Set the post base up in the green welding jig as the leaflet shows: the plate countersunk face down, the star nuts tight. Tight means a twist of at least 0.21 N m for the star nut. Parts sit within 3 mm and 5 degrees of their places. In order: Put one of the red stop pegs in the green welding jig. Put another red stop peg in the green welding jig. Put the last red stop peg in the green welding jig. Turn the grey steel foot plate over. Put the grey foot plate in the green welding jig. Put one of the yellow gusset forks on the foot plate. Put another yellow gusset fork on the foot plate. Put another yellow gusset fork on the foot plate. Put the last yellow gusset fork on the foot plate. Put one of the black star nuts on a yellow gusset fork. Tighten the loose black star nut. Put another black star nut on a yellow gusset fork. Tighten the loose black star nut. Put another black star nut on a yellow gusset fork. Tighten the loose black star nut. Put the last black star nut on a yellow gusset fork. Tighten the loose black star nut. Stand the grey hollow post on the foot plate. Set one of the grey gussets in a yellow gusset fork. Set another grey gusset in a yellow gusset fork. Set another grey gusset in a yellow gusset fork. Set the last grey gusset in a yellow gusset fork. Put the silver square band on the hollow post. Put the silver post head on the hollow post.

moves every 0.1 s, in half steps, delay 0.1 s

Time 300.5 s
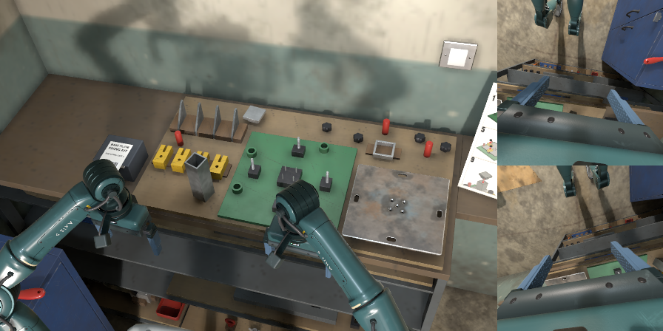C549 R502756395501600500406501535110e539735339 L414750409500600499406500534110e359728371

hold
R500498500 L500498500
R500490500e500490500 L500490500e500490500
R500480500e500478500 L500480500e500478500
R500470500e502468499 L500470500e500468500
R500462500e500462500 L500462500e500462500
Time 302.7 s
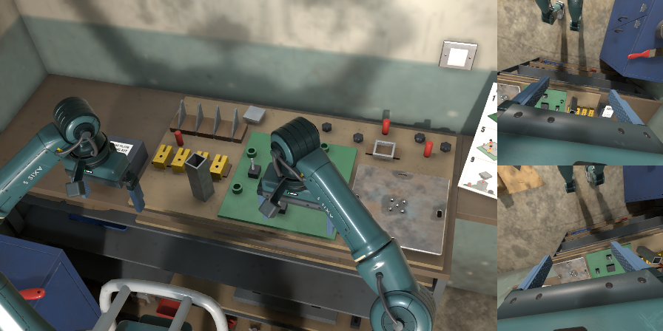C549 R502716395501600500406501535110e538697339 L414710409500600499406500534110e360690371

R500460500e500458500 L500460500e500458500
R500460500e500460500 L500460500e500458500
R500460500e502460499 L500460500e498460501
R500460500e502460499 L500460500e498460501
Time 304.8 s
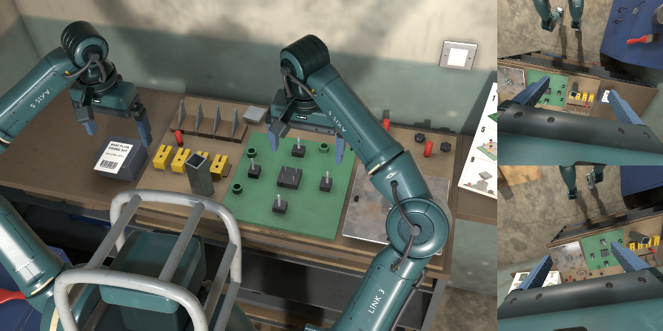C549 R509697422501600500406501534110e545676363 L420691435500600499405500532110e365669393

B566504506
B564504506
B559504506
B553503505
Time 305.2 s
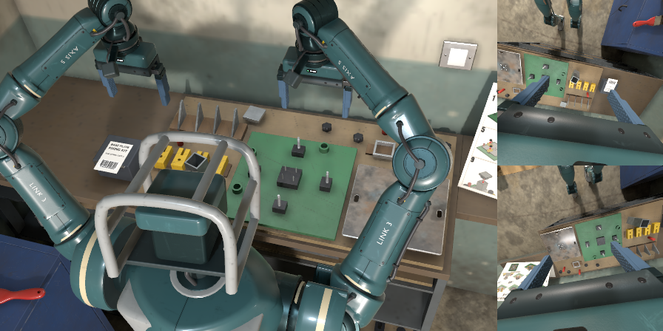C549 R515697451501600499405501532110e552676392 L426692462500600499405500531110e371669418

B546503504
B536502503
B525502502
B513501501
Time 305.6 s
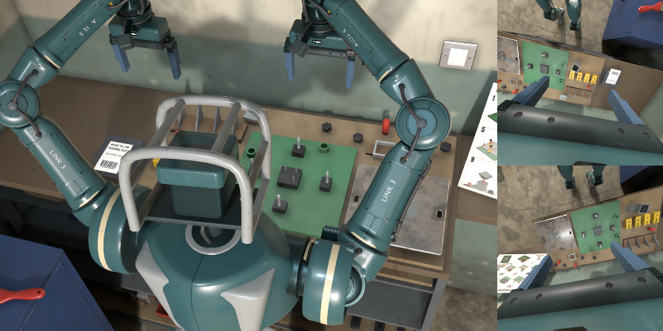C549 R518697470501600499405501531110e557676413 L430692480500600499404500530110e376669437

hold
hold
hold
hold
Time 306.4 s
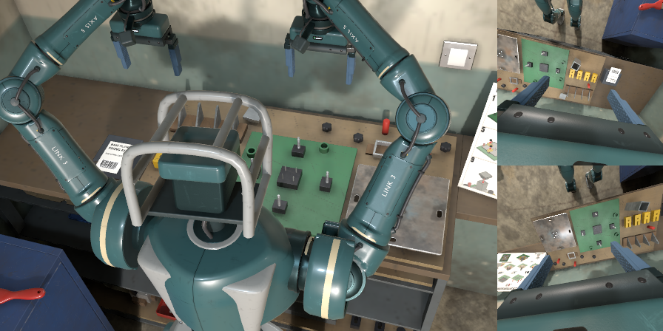C549 R519697471501600500405501531110e558676417 L430691481500600499404500529110e377669440

R518534524506500498460
R530554540510500497460
R539570551514500495460
R543578557516500495460
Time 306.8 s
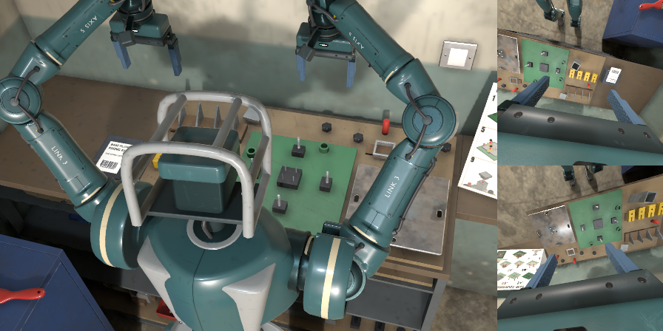C549 R522704476502600504405501531091e561678417 L430691481500600499404500529110e376669440

R545580559516500495460e532532503
R545582559516500495465e529532505
R545582559516500495500e528534507
R546582561516500495500
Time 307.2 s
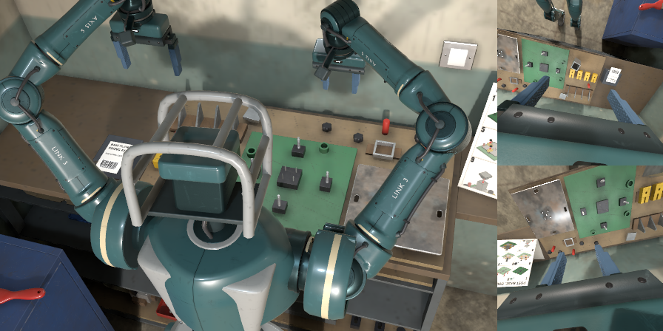C549 R533723490506598517405501530050e568686418 L430691481500600499404500529110e377669440

R546582561516500495500
R545582559516500495500
R545582559516500495500
R545580559516500495500
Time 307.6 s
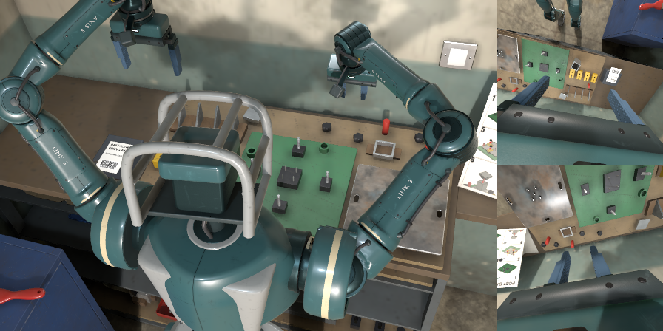C549 R543741503510595528405501530038e573694421 L430691481500600499404500529110e377669440

R546580561516500495500
R546580561518500494500e509538516
R547580559519502496500e505534516
R545580559518502497500e503542518
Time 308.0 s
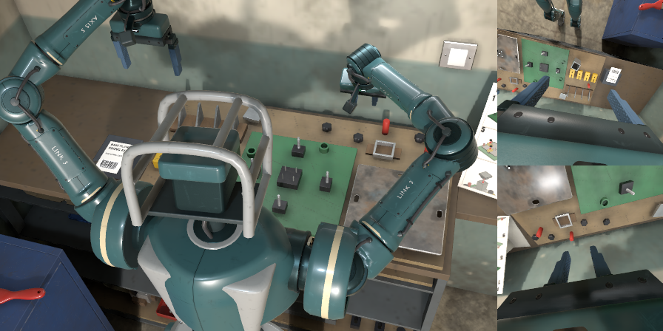C549 R551757514513592538405501530038e576703424 L430691481500600499404500530110e377669440

R545580559516500495500e500548523
R546580561516500495500
R546580561518500494500
R546580561518500494500
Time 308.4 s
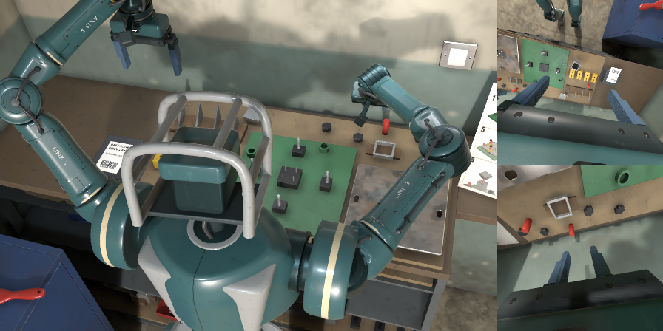C549 R561774526515586548405500530038e576713429 L430691481500600499404500529110e377669440

R545578559516500495500
R543576557516500495500
R541572554516500495500
R535556543515502496500
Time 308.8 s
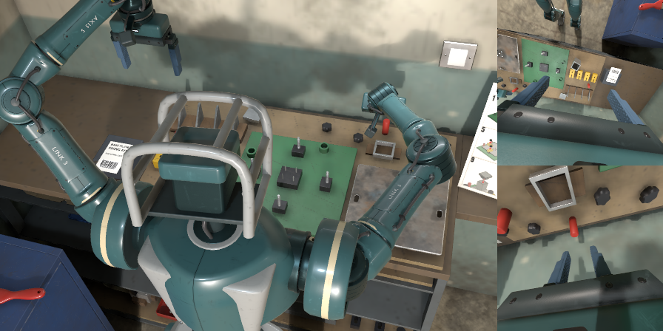C549 R571794540519578559404500530038e572726435 L430691481500600499404500529110e377669440

R524538532510502497500
R512518519
hold
hold
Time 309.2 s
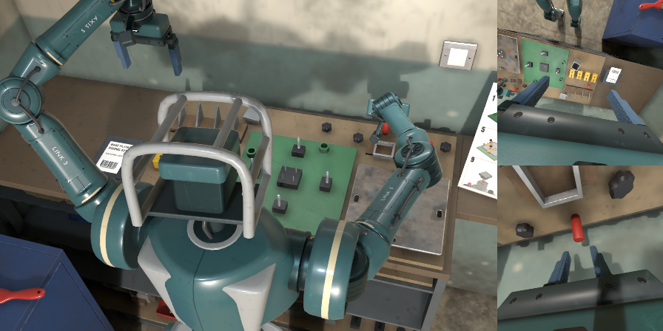C549 R576801546520574564405500530038e568735439 L430691481500600499404500529110e377669440

hold
hold
R496514498
R493530498500498500500
R493542498
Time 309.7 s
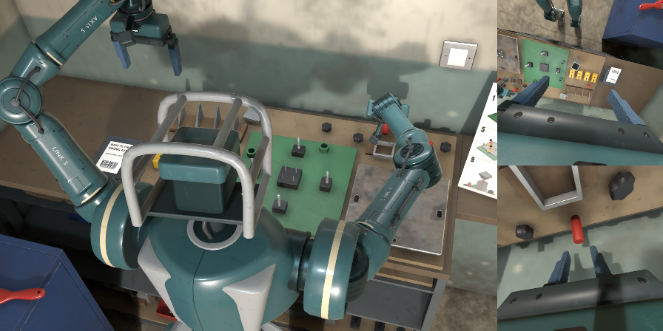C549 R575803545520574564405500530038e568736440 L430691481500600499404500529110e377669440

R499544498
R500540500
R500530500
R500514500
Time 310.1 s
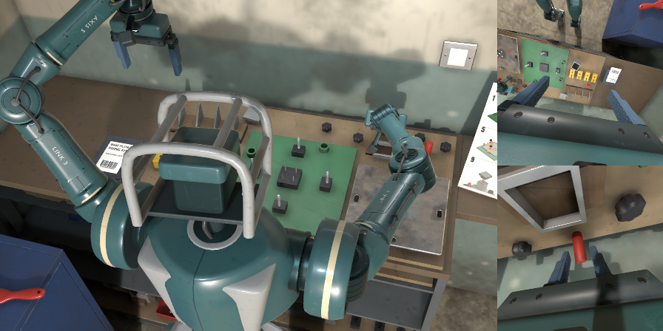C549 R575812545520574564404500529038e566741440 L430691481500600499404500529110e377669440

hold
hold
R500500500500500500462
hold
hold
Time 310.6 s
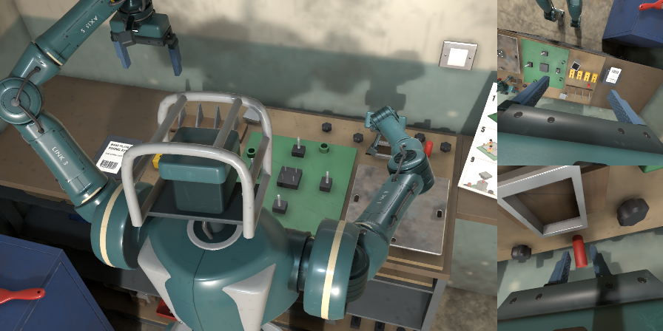C549 R575813545520574564404500529033e565742441 L430691481500600499404500529110e377669440

hold
hold
hold
R500496500
R500480500
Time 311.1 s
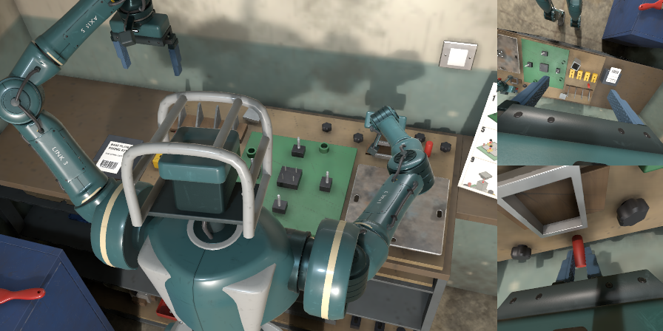C549 R575813545520574564404500529019e565742441 L430691481500600499404500529110e377669440

R494460502
R465450507499494498500
R433450511499486498500
R406466516497480500500
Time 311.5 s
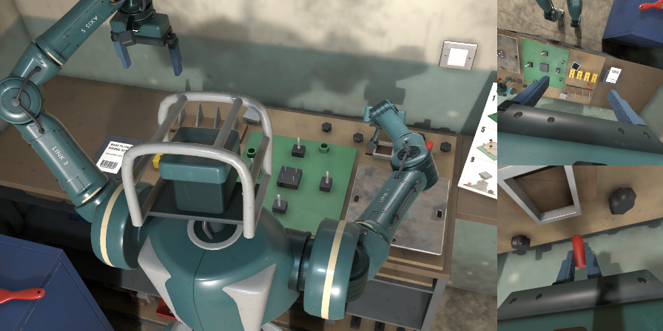C549 R574807545520574564404500529019e566738440 L430691481500600499404500529110e377669440

R396486518497478502500
R390498521497478502500
R389502519497478500500
R390500518497476500500e451502527
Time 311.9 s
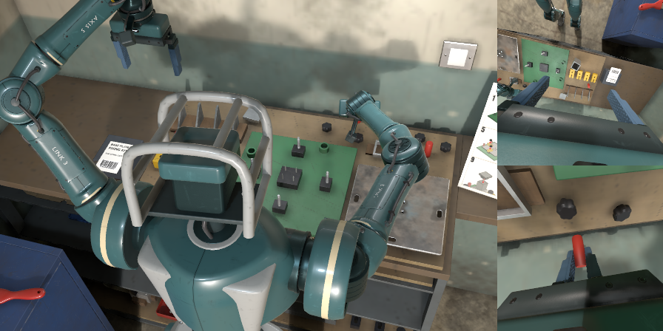C549 R550802550508576564401500513019e561735444 L430691481500600499404500529110e377669440

R391500515497476500500
R389500506500476500500
R390500493500478500500
R392500479501476502500
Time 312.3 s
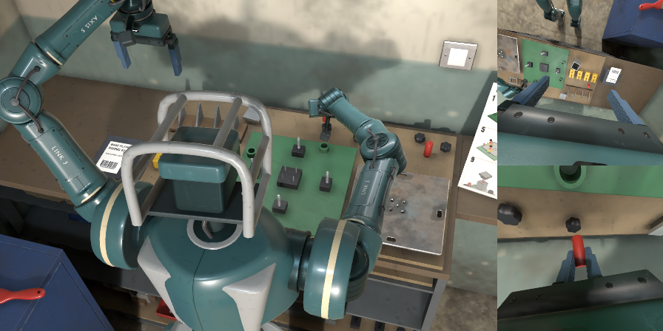C549 R526802552497577564400501495019e550736449 L430691481500600499404500529110e377669440

R393500468501476502500
R400500458501476502500
R401498452503478500500
R401500449503478500500
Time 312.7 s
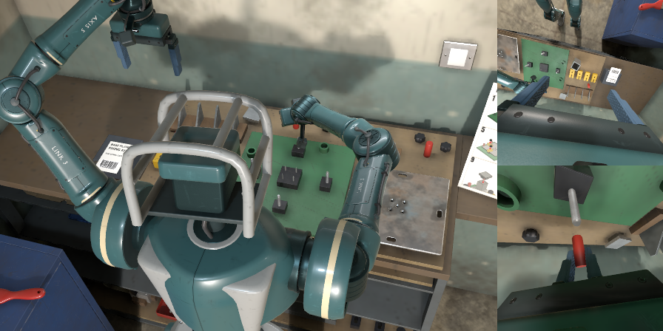C549 R504802546486576563403500478019e547734450 L430691481500600499404500529110e377669440

R400500448501476502500
R407500450501478502500
R412500454503480500500
R428500462503484500500
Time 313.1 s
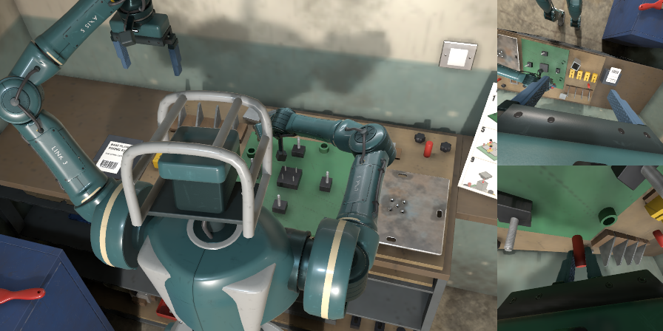C549 R485802536476575561407500464019e545732451 L430691481500600499404500529110e377669440

R449500473501488502500
R475500487
R492500496500498500500
hold
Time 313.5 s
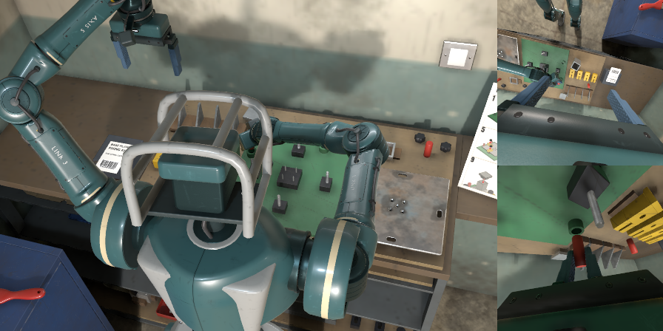C549 R471802529469574559411500454019e542732452 L430691481500600499404500529110e377669440

hold
hold
R502504499
R502508499
R502512499
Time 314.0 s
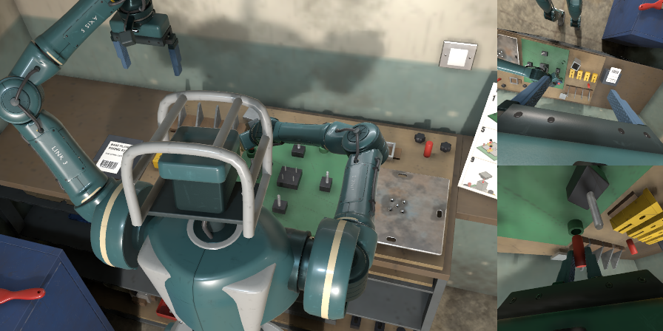C549 R471802529469574559411500454019e542732452 L430691481500600499404500529110e377669440

R500512500
R500510500
R500510500
R500510500
